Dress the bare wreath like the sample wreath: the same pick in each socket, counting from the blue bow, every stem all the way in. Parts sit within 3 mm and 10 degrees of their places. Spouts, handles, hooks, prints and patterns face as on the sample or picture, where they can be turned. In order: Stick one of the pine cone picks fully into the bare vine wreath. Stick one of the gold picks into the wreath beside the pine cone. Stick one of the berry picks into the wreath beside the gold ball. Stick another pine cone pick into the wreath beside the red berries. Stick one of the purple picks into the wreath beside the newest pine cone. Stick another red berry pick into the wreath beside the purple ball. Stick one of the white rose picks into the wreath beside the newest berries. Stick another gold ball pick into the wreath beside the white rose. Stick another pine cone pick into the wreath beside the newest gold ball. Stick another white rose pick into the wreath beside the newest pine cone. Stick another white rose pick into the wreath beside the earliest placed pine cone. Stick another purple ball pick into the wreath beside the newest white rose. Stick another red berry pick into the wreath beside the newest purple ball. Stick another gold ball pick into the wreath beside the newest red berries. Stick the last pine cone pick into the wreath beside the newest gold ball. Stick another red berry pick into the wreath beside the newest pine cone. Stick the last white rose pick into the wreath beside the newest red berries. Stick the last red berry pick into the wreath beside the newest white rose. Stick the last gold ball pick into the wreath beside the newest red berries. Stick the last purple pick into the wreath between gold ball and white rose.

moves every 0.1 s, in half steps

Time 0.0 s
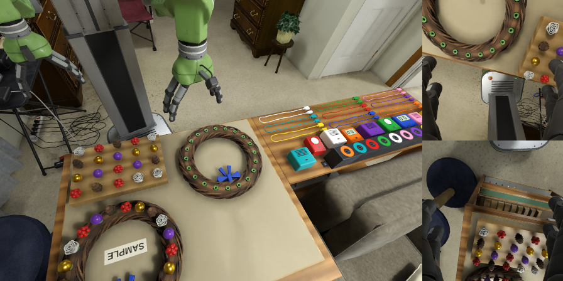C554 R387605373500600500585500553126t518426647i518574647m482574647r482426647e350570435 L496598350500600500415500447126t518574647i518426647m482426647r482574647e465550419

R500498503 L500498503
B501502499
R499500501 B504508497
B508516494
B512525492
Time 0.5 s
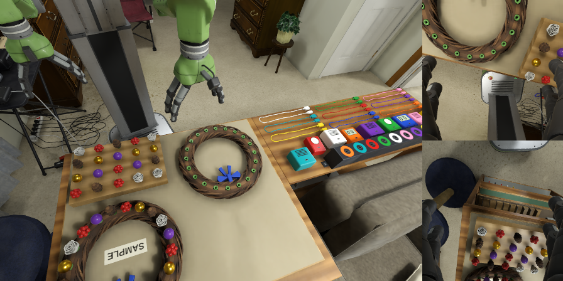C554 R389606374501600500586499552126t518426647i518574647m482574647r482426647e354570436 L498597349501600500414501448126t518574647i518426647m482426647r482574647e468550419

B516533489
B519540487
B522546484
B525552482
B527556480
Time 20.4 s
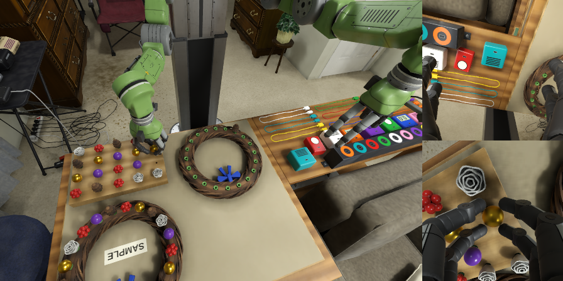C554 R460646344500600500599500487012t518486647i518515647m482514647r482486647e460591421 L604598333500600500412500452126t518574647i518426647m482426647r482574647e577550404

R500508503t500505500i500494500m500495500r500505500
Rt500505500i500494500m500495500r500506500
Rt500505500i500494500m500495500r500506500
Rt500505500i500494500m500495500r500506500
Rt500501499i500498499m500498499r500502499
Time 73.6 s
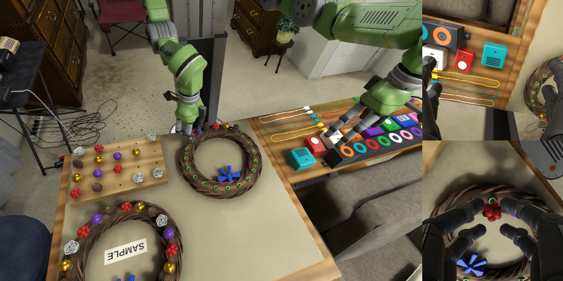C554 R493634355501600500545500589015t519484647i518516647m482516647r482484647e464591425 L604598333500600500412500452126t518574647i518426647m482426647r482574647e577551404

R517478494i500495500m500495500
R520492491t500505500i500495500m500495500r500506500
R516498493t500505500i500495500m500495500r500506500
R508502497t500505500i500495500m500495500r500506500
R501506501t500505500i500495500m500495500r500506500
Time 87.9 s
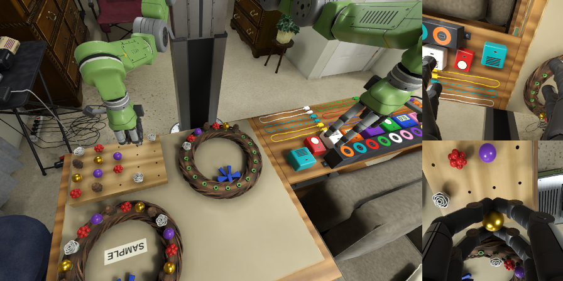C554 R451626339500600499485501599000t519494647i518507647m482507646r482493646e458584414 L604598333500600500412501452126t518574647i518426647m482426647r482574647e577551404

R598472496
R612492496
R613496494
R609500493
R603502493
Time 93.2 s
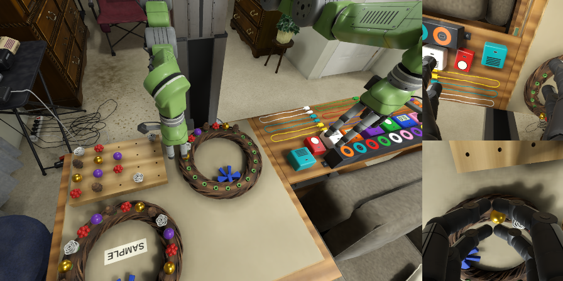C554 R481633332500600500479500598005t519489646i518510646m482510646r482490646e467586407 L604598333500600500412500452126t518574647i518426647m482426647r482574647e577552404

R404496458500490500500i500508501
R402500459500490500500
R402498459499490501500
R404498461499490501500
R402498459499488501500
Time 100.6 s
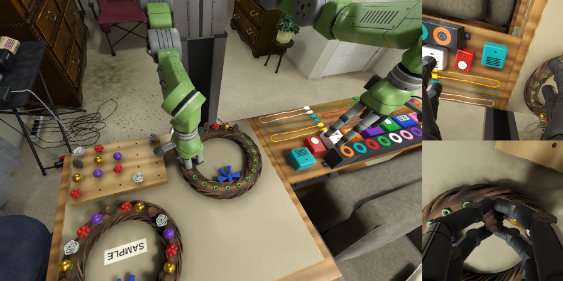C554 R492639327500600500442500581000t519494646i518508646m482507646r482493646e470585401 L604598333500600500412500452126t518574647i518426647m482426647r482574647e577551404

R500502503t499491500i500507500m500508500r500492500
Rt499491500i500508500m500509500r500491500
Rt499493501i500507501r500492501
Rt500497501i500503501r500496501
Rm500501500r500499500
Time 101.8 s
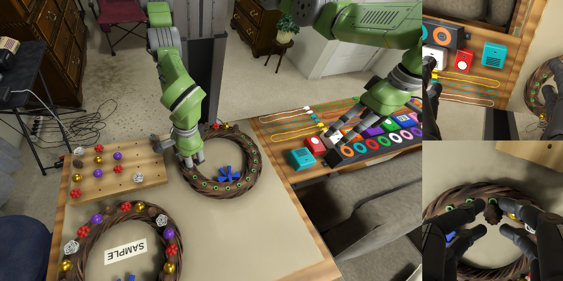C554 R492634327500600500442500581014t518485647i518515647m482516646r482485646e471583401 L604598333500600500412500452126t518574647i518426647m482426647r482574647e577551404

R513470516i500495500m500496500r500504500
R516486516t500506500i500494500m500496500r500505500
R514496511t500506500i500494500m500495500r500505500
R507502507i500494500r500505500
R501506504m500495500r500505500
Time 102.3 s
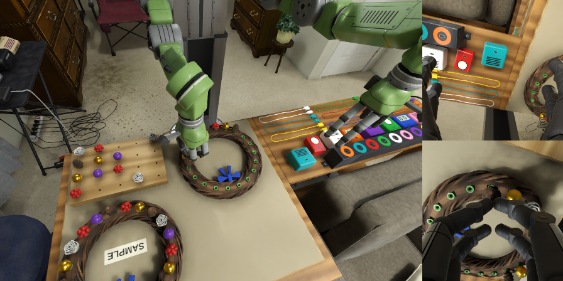C554 R496630330500600500442500581000t518494647i518508647m482510646r482491647e471582402 L604598333500600500412500452126t518574647i518426647m482426647r482574647e577551404

R500510503i500496499m500495500r500505500
R499514501t500502499i500497499m500498500r500501500
R499518501t500506498i500492497m500495498r500505498
R499522501t500508497i500488495m500492496r500508496
R499526501
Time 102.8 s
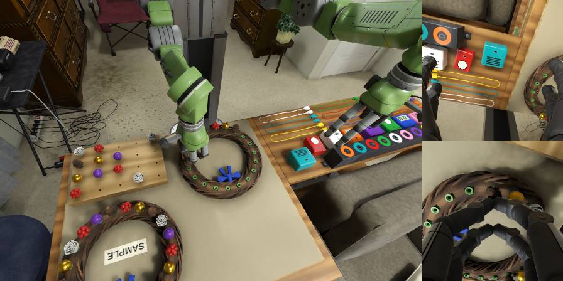C554 R496633329500600500442500581000t518495647i518507648m482507646r482494647e472583402 L604598333500600500412500452126t518574647i518426647m482426647r482574647e577551404

R499526501
R500524503
R499520504
hold
hold
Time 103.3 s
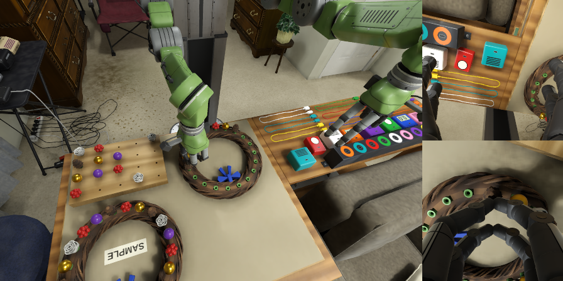C554 R496636329500600499442500581000t518496647i518508648m482506646r482494646e472585402 L604598334500600500412500452126t518574647i518426647m482426647r482574647e577551404

hold
hold
R497496503
R493482507501498499500
R465476524501496499500t500502498i500494496m500498498r500503498
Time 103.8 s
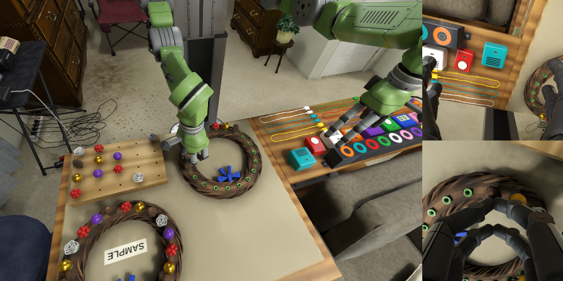C554 R496635330500600500441500581000t518495647i518507648m482506646r482494646e471584402 L604598333500600500412500452126t518574647i518426647m482426647r482574647e577551404

R435478545500494500500t500493499i500504499m500506500r500494500
R417488561500492500500t500488499i500510499m500511500r500488500
R408494567500490500500t500488500i500511500
R403498567500492500500
R404502565501492501500
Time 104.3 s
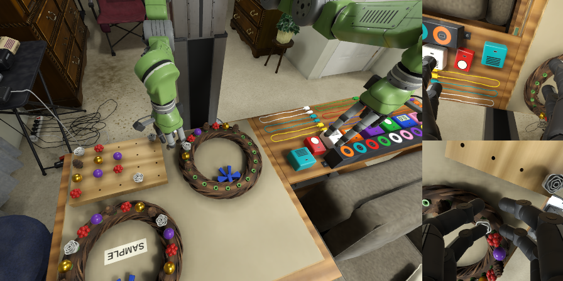C554 R475632344501600499436501577017t518483647i518516647m482516646r482484646e463586419 L604597333500600500412500452126t518574647i518426647m482426647r482574647e577551404

R408508561501492501500
R415514557501492501500
R441524543501492501500
R469534525501492501500
R487524510
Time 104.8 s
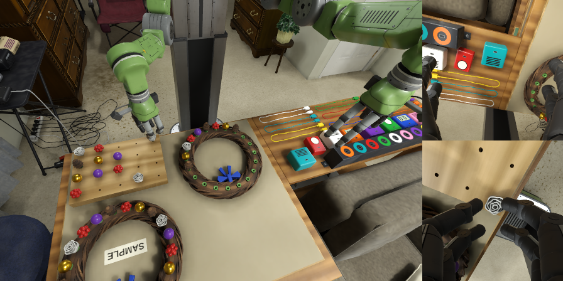C554 R457637356501600500431501572020t518482647i518518647m482517646r482482646e460587432 L604598333500600500412500452126t518574647i518426647m482426647r482574647e577551404

hold
R499500501
hold
R500500503500498500500
hold
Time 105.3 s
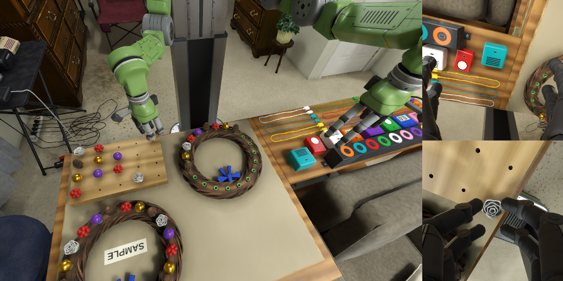C554 R457638356500600500430500571020t518482647i518518647m482517646r482482646e460588432 L604598333500600500412500452126t518574647i518426647m482426647r482574647e577551404

R499506501
R499520501
R499528501
R500528503
R500520503t500505500i500495500m500496500r500504500
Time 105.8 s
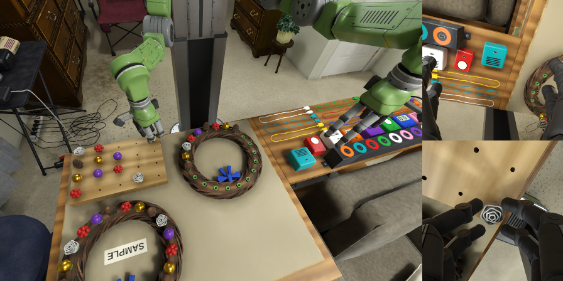C554 R456643356500600500430500571020t518482647i518518647m482517646r482482646e460589433 L604598333500600500412500452126t518574647i518426647m482426647r482574647e577551404

R500512503
R500506503t500505500i500495500r500504500
Rt500505500i500495500m500496500r500504500
Rt500505500i500495500m500496500r500504500
Rt501500500i500499500m500501500r500505500
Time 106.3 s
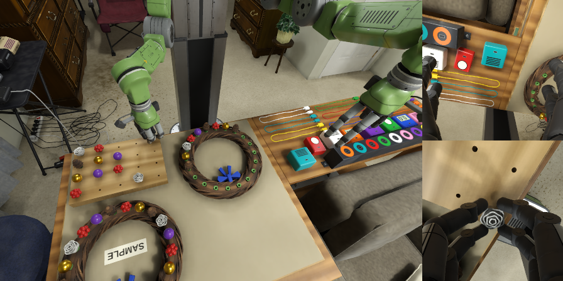C554 R457645356500600500430500571008t518488647i518513647m482513647r482487647e460590433 L604598333500600500412500452126t518574647i518426647m482426647r482574647e577551404

Rt500503498i500495497m500496498r500504498
Rt500505497i500492496m500493497r500506497
Rt500504498i500494497m500494498r500504498
Ri500496499
R499490501m500496499
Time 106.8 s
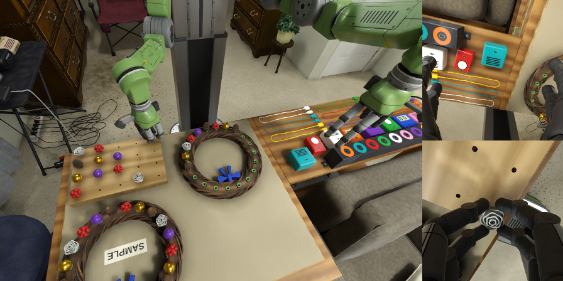C554 R457645356500600500430500571006t519489646i518511646m482513646r482488646e460590433 L604598333500600500412500452126t518574647i518426647m482426647r482574647e577551404

R499476501
R500456503
R501438501
R510426493
R524418479i500495498
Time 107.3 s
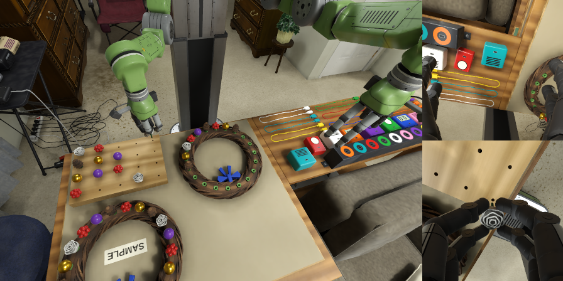C554 R457633355500600500430500571006t519489646i518511646m482513646r482488646e460586431 L604598333500600500412501452126t518574647i518426647m482426647r482574647e577551404

R544434462t500503499i500494498m500495498r500505498
R565464443i500496498m500496498r500504498
R578488431
R582496426
R583498428i500495499m500496499
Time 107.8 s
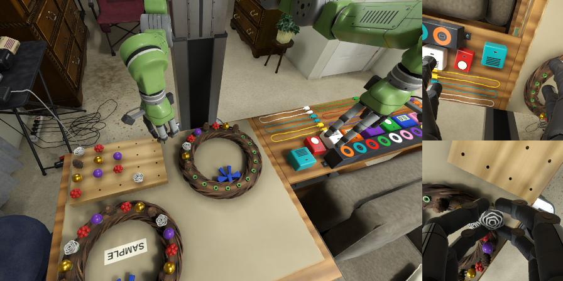C554 R474624340500600501430499571005t519490646i518511646m482513646r482487646e463581414 L604598333501600500412501452126t518574647i518426647m482426647r482574647e577551404

R583498428i500495498m500495499r500505498
R582498429i500494498r500506498
R579498432m500495498
R565506443
R545516460t499503499
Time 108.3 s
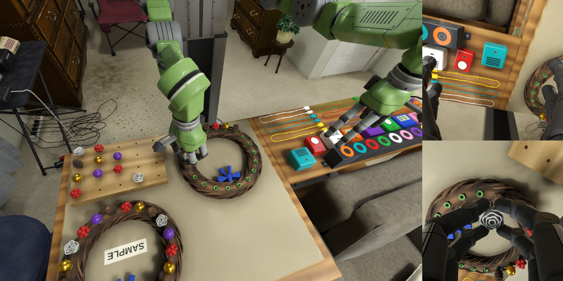C554 R495624322500600501430499571004t519490646i518510646m482512646r482487646e473577394 L604598333500600500412501452126t518574647i518426647m482426647r482574647e577551404

R524518479
hold
Rt500502499i500496499m500496499r500505499
Ri500497499m500497499r500504499
hold
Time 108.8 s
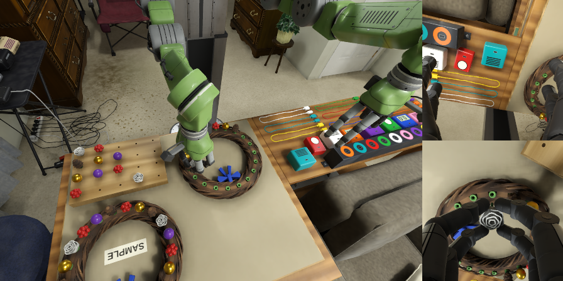C554 R498627319500600500430500571004t519490646i518510646m482512646r482487646e474577392 L604598333500600500412500452126t518574647i518426647m482426647r482574647e577551404

hold
hold
R499500501
R499500501
hold
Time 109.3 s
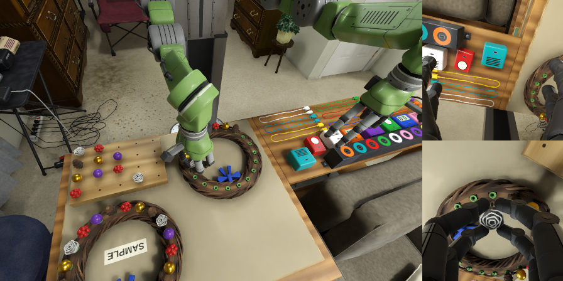C554 R498627319500600500430500571004t519490646i518510646m482512646r482487646e474577392 L604598333500600500412500452126t518574647i518426647m482426647r482574647e577551404

hold
hold
R499514501
R499528501
R500538503
R500540503
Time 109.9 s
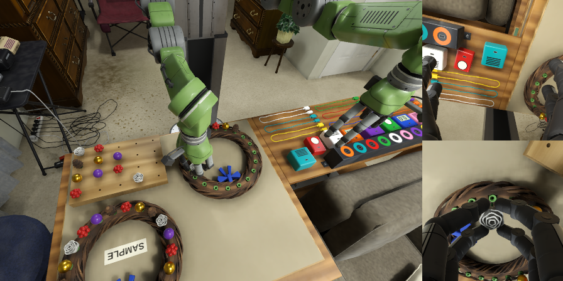C554 R498632319500600500430500571004t519490646i518510646m482512646r482487646e474579392 L604598333500600500412500452126t518574647i518426647m482426647r482574647e577551404

R500534503
R499524501
R499516501
R499512504
R499508504t499500500i500499499m500499499r500502499
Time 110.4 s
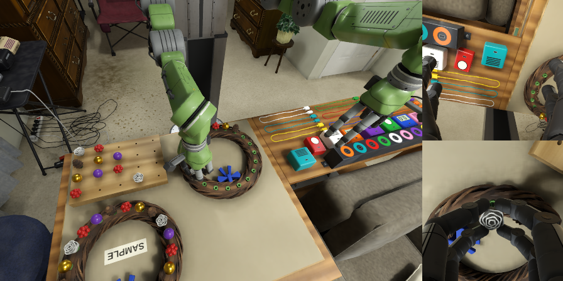C554 R498639319500600500430500571004t519490646i518510646m482512646r482487646e474582393 L604598333500600500412500452126t518574647i518426647m482426647r482574647e577551404

Rt500496500i500504500m500502500r500498500
Rt500494501i500506501m500504501r500496501
Rt500494501i500507501m500504501
Rt500495501r500497500
Rt500498500i500502500
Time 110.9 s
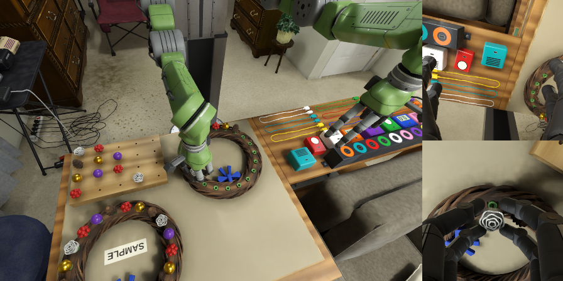C554 R498640319500600500430500571017t519483647i518517647m482516646r482484647e474582393 L604598333500600500412500452126t518574647i518426647m482426647r482574647e577551404

hold
hold
hold
hold
R499478501
R500460503t500503500i500497500m500497500r500502500
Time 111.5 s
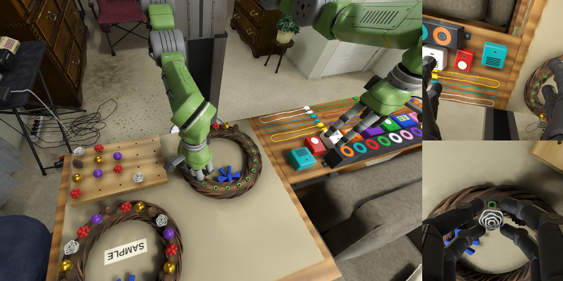C554 R498638319500600500430500571018t519483646i518517647m482517647r482483646e474581393 L604598333500600500412500452126t518574647i518426647m482426647r482574647e577551404

R507464510t500505500i500495500m500495500r500505500
R514480517
R516490518t500505500i500495500m500495500r500505500
R513496516t500505500i500495500m500495500r500505500
R508502508t500505500i500495500m500495500r500505500
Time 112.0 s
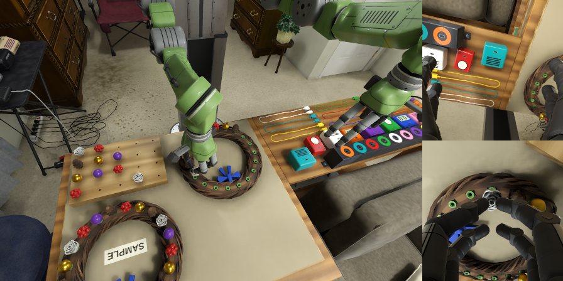C554 R501633322500600500430500571005t519490647i518511647m482511647r482489647e475581394 L604598333500600500412500452126t518574647i518426647m482426647r482574647e577551404

R501508504t500505500i500495500m500495500r500505500
R499510501t500505500i500495500m500495500r500505500
R497512500t500501500i500499500m500499500r500501500
R497516500t500504498i500493497m500493497r500507497
R496524501t500507497i500490496m500490496r500510496
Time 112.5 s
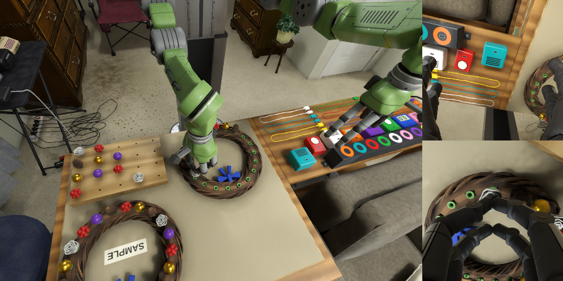C554 R501635322500600500430500571000t519493647i518507647m482507647r482493647e475581394 L604598333500600500412500452126t518574647i518426647m482426647r482574647e577551404

R497526503m500490496
R497526503i500490496r500509496
R497522503t500507497i500489495m500489495r500510495
R497518503t500508496i500488494m500488494r500512494
R499514504t500509496i500486494m500487494r500513494
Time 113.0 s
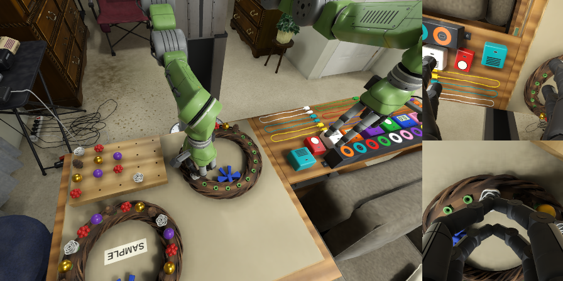C554 R501639322500600499430501571000t519495646i518507646m482505647r482494646e475583395 L604598333500600500412500452126t518574647i518426647m482426647r482574647e577551404

R499514504m500486493
hold
hold
R499498504
R493480504m500487494
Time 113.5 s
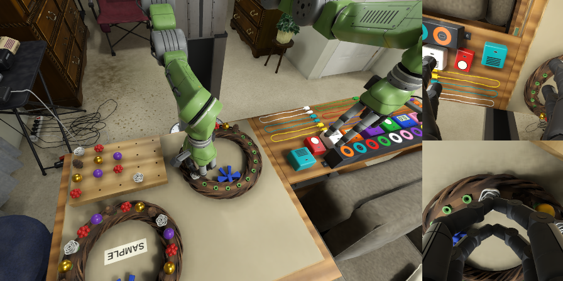C554 R501639322500600500430500571000t519495646i518506646m482505646r482494646e475583395 L604598333500600500412500452126t518574647i518426647m482426647r482574647e577551404

R473464499t500503497i500492496m500493496r500507496
R448458496t500494499i500503499m500504499r500496499
R424472494t500488500i500511500m500512500r500489500
R407488492t500489501i500512501m500512501r500489501
R402498490r500491501
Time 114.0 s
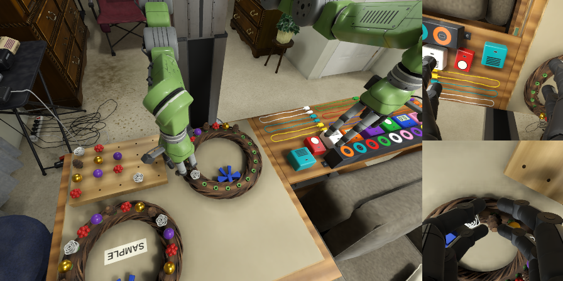C554 R484632320501600500430501571015t519484647i518515646m482515646r482485646e469581395 L604598333500600500412500452126t518574647i518426647m482426647r482574647e577551404

R402500487
R402500487m500502500
R404500489
R409506492
R419514493
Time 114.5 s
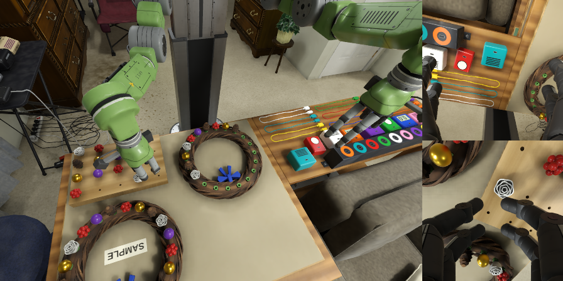C554 R459634316501600500430500571019t519482647i518518647m482518647r482482646e460580393 L604598333500600500412500452126t518574647i518426647m482426647r482574647e577551404

R446524494
R475530500
R493518501
hold
R501498501
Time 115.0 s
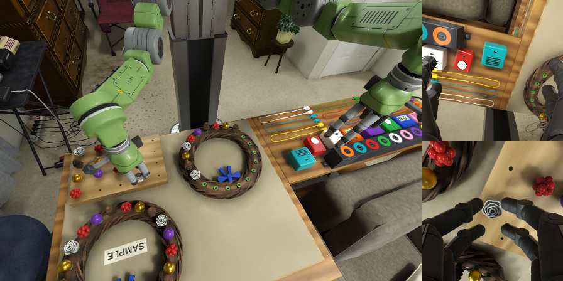C554 R453638316501600500430500571019t519482647i518518647m482518647r482482646e458581393 L604598333500600500412501452126t518574647i518426647m482426647r482574647e577551404

hold
R500502503
R500514503
R500526503
R500528503
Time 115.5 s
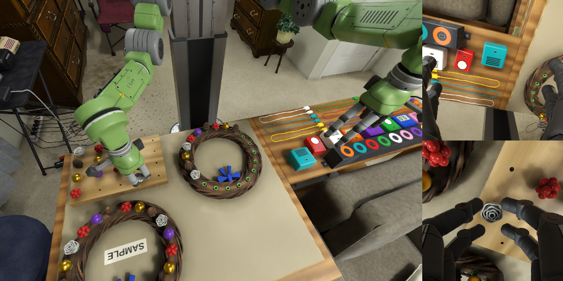C554 R453642316500600500430500571019t519482647i518518647m482518647r482482646e458582393 L604598333500600500412501452126t518574647i518426647m482426647r482574647e577551404

R501522501t500504500i500497500m500497500r500502500
R500514503t500506500i500494500m500495500r500505500
R500508503m500495500
Rt500506500i500494500m500495500r500505500
Rt500506500i500494500m500494500r500505500
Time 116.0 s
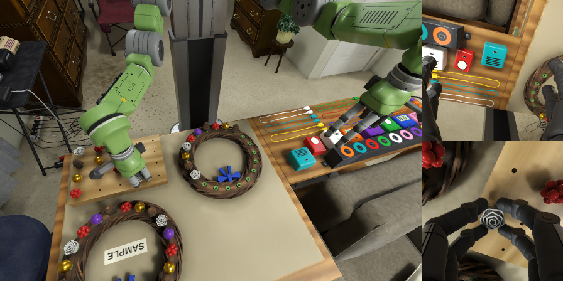C554 R453645316500600500430500571007t519489647i518512647m482514647r482486647e458583393 L604598333500600500412501452126t518574647i518426647m482426647r482574647e577551404

Rt500501499i500498499m500498499r500501499
Rt500504498i500494497m500493497r500506498
Rt500504497i500493496m500493496r500507497
Rm500493497
hold
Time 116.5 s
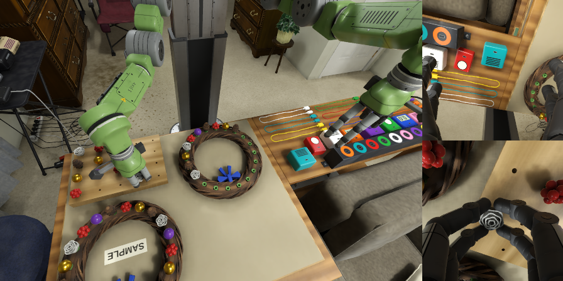C554 R453646316500600500430500571002t519491646i518509646m482512646r482487647e458584393 L604598333500600500412501452126t518574647i518426647m482426647r482574647e577551404

R500494503
R500482503
R500466503
R500446503
R503432503
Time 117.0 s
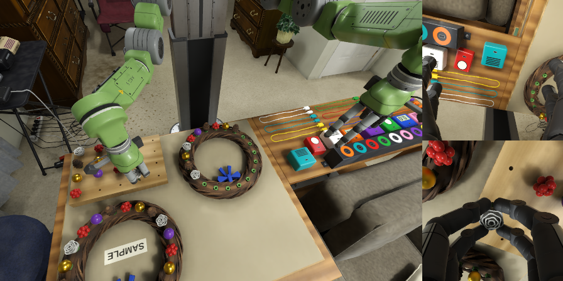C554 R453637316500600500430500571001t519491646i518509646m482512646r482487647e458582393 L604598333500600500412501452126t518574647i518426647m482426647r482574647e577551404

R518422513
R540422523
R567448538
R588476548
R596494554
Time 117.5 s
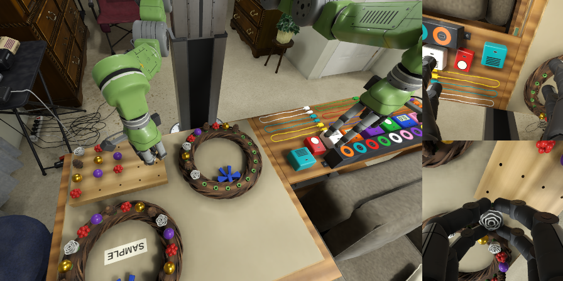C554 R469624324500600499430501571001t519491645i518509646m482512646r482487647e462579398 L604598333500600500412501452126t518574647i518426647m482426647r482574647e577551404

R598498552
R598500552
R596502554
R596500554
R596500554
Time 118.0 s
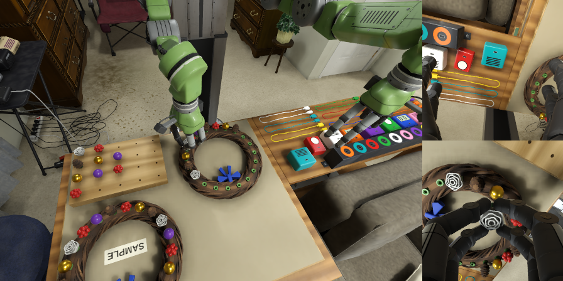C554 R495624337500600500430500571001t519491646i518509646m482512646r482487647e469582407 L604598333500600500412501452126t518574647i518426647m482426647r482574647e577551404

R596500554
R595500552
R595498552
R595498552
R593498554
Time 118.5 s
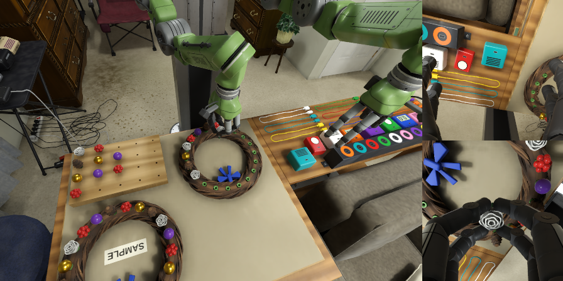C554 R520624351500600500430500571001t519491646i518509646m482512646r482487647e476583412 L604598333500600500412501452126t518574647i518426647m482426647r482574647e577551404

R593498554
R591500551
R584502547
R564510535
R540518523
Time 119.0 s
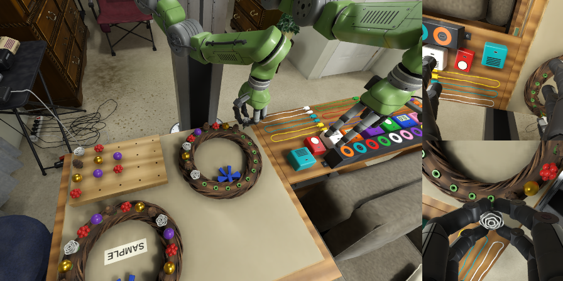C554 R541626362499600500430500571001t519491646i518509646m482512646r482487647e486583412 L604598333500600500412500452126t518574647i518426647m482426647r482574647e577551404

R516514510
R501504504
hold
hold
hold
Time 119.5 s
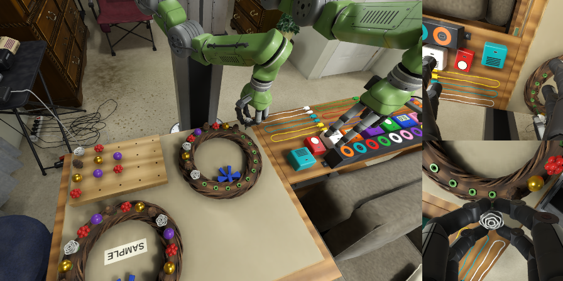C554 R542627363500600500430500571001t519491646i518509646m482512646r482487647e486584413 L604598333500600500412500452126t518574647i518426647m482426647r482574647e577551404

hold
R497512500
R497528500
R497538500
R497540500
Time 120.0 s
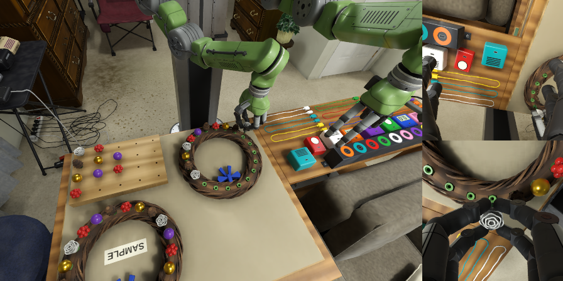C554 R542633363500600500430500571001t519491646i518509646m482512646r482487647e486587413 L604598333500600500412500452126t518574647i518426647m482426647r482574647e577551404

R499532501
R497524503
R497518503
R499514501t499502499
Rt499499500i500498499m500497499r500504498
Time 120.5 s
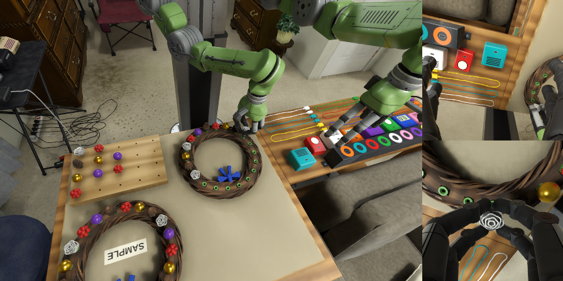C554 R542639363500600500430500571001t519491645i518509645m482512646r482487646e485589413 L604598333500600500412500452126t518574647i518426647m482426647r482574647e577551404

Rt499495501i500504501m500502500r500500499
Rt500492501i500508501m500505500r500497500
Rt500492501i500508501r500496500
Rt500494501i500506501m500504501r500496501
Rt500498500
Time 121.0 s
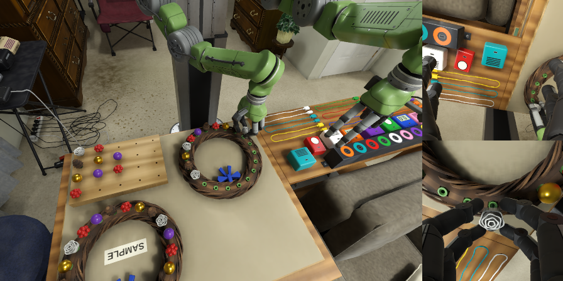C554 R542639363500600500430500571018t519482647i518517647m482517646r482483647e485589414 L604598333500600500412500452126t518574647i518426647m482426647r482574647e577551404

R497498503i500501500r500499500
Rt500501500
Rr500501500
hold
R499496501
R499478501
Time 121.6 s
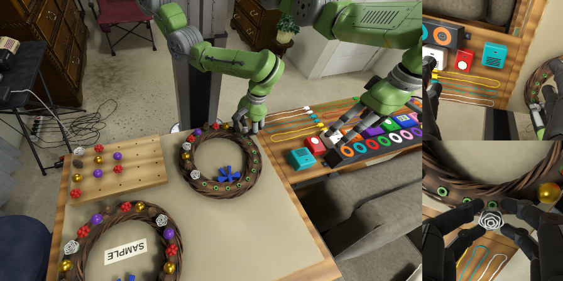C554 R542639363500600500430500571018t519483647i518517646m482517647r482483647e485589414 L604598333500600500412500452126t518574647i518426647m482426647r482574647e577551404

R500462503t500503500i500498500m500496500r500503500
R506466508t500505500i500495500m500494500r500505500
R514480514t500505500r500505500
R516490516t500505500i500495500m500494499r500505500
R513496513t500505500i500495500m500494500r500505500
